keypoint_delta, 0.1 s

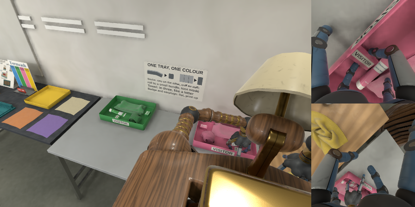R 678 876 510, 0 100 0, -94 0 34, 46, tips 0 -33 179, 146 0 158, 0 33 179, -146 0 157. L 593 1085 872, 0 100 3, -94 -1 35, 49, tips 0 34 179, 115 0 177, 0 -35 178, -128 0 172. Base. Camera 1908, 0 60 80, 100 1 0

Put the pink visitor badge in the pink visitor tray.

R500500500504500498496500502t500500500i500500500m500500500r500500500 L499500500486501504517500493t500511500i530500481m500490500r481501484 B500500500
